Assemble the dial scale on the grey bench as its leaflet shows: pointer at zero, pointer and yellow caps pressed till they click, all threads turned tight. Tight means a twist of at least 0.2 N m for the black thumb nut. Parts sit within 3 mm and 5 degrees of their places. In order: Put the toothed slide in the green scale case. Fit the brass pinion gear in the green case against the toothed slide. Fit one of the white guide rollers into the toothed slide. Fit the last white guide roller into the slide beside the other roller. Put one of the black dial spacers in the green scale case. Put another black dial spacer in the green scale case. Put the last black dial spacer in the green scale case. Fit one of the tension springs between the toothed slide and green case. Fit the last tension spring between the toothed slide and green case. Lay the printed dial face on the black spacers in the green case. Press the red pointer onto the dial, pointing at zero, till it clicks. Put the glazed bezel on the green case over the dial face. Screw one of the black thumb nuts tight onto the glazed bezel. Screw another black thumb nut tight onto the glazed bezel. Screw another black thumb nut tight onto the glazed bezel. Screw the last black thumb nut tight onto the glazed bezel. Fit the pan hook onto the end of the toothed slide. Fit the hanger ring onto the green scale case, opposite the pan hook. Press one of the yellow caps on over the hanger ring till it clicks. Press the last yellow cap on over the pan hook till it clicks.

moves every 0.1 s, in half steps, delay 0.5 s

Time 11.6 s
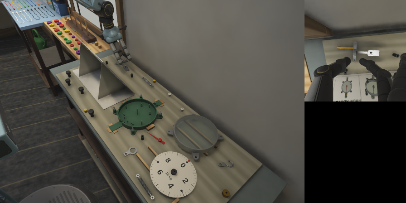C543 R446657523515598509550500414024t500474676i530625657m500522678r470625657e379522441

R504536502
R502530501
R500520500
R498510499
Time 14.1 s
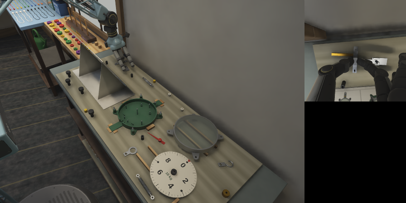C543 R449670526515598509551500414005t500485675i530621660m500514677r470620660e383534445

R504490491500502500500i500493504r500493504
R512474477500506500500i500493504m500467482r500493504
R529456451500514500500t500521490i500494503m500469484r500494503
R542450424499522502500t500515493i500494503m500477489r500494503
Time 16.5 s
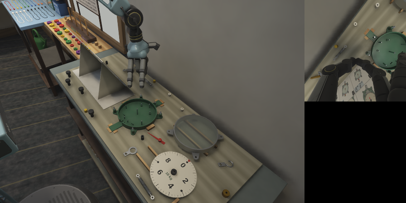C543 R489644454516599496474500403000t500491675i530617664m500509677r470617664e395501426

R453466593476482501500i500508494r500508494
R448496604485480500500
R447536606494478500500i500505496r500505496
R447560606498478499500i500506495r500506495
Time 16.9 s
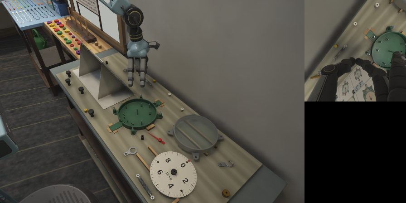C543 R488642456515599493476497403000t500488675i530612667m500511677r470612667e392503429

R448564604500478500500m500499500
R449566596502480501500
R457566582503484499500
R468556561503488499500i500502498r500502498
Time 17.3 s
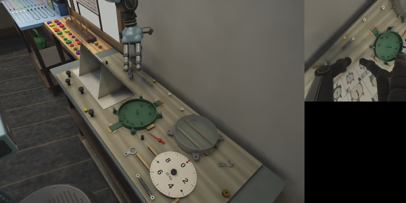C543 R479638475517597482488484402025t500475675i530619662m500523678r470619662e383513436

R479540541502492501500
R490528524504494502500
R495522513i500503497r500503497
R497512507i500503497r500503497
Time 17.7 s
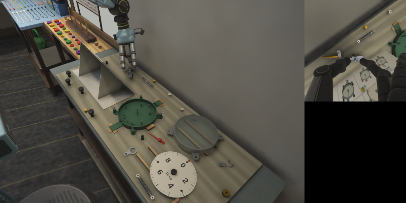C543 R468652496519597484503483402025t500474675i530623659m500523678r470623659e380527443

hold
hold
hold
hold
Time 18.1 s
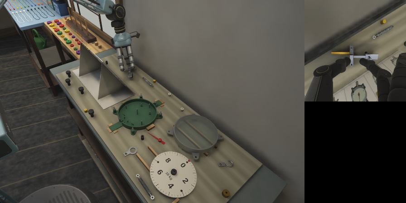C543 R465660504520597485508483402025t500474675i530622659m500523678r470622659e380533445

R500516500501496498500
R501534503499492497500
R499538502
R499530502
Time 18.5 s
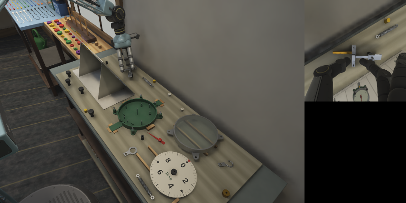C543 R464661504520597486508484402025t500474675i530622659m500523678r470622659e380533445

R501514498
R501506498
Rt500501500i500503498m500499500r500503498
Rt500504500m500496500
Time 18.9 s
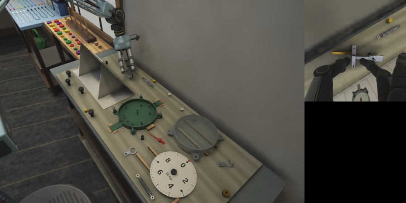C543 R464665505521597486511484402025t500474675i530622659m500523678r470622659e380537446

hold
hold
Rt500504501m500497501
Rm500497501
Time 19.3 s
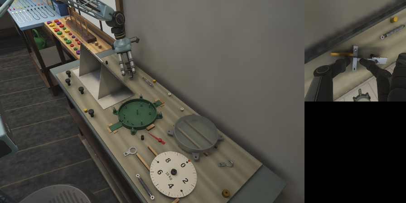C543 R464667505522597486511483402024t500474675i530622659m500522678r470622659e380538446

Rt500504501m500497501
Rt500505500m500496501
Rt500506500m500496501
Rt500501499m500496500
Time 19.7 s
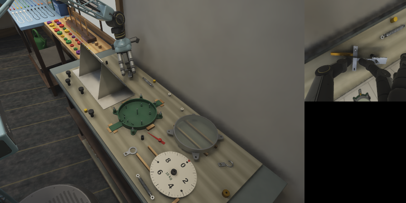C543 R464668505522597486511483402017t500478675i530624657m500519677r470624657e380538446

Rm500495500
Rt500500499m500498500
Rt500512496i500497503m500487495r500497503
Rt500521491i500493506m500475487r500493506
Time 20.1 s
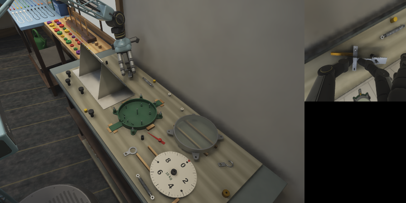C543 R464667505522597486511483402011t500482677i530625657m500516678r470624657e380538446

Rt500528487i500493506m500465480r500493506
Rt500526487i500492506r500492506
Ri500492506r500492506
Ri500492506r500492506
Ri500492505r500492505
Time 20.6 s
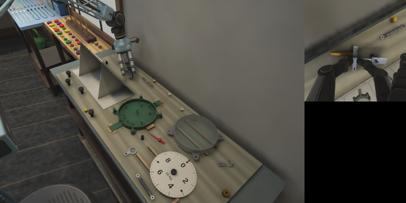C543 R464668505522597486511483402006t500484676i530622659m500513677r470622659e380538446

R499502497i500492505r500492505
R501490498i500492505r500492505
R501478498i500492505r500492505
R500470500i500492504r500492504
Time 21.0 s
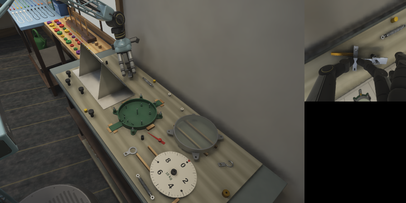C543 R464668505522597486511484402005t500485675i530613667m500513677r470613667e380538446

R498472499
R500484500
R500494500i500496501r500496501
hold
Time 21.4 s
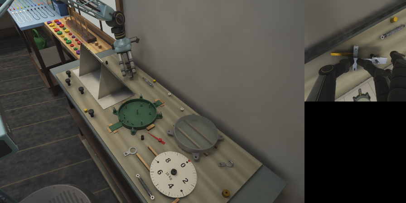C543 R465666505522597486511484402005t500485675i530603672m500513677r470603672e380537446

R500498500
hold
hold
R509492484505504504500
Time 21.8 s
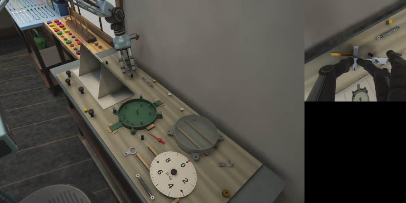C543 R464662505522597486512484402005t500485675i530596676m500513677r470596676e380534445

R517482468507508509500
R531470446511514515500
R538464429514518519500
R547458418518520520500
R549456414516522520500e573426448
R553462414511522515500e558444455
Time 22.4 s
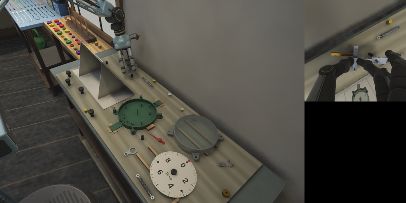C543 R465661503520597488510486402005t500485675i530594676m500513677r470594676e382530444

R555470415504524506500e542462467
R557476415501524503500e535470473
R559480416499522502500e534478475
R561492415497522501500
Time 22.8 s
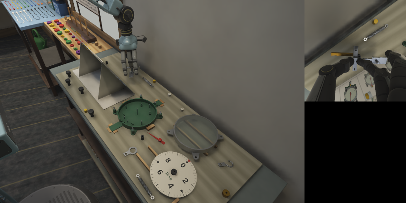C543 R473654489506600497498497400005t500485675i530594676m500513677r470594676e396514434

R558504413498524499500
R550508410498526499500
R535510404500526500500
R507510405500528500500
